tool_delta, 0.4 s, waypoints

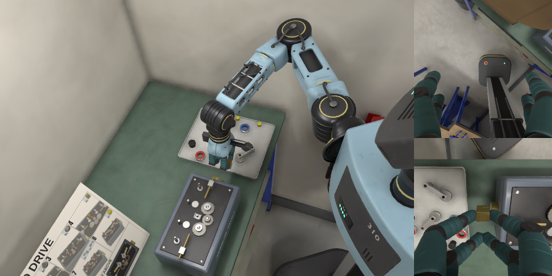R -46 961 583, 0 100 0, -36 0 -93, 12, tips 19 -14 130, 19 14 131, -19 5 130, -19 -6 130. L 28 761 55, 0 100 0, -26 0 97, 112, tips 19 66 131, 19 -66 131, -19 -66 131, -19 66 131. Base. Camera 1978, -8 82 57, 100 10 0

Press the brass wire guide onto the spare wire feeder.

R471634477500500501488t500511496i500482492m500485492r500515492 L500500500500500500500 B500500500
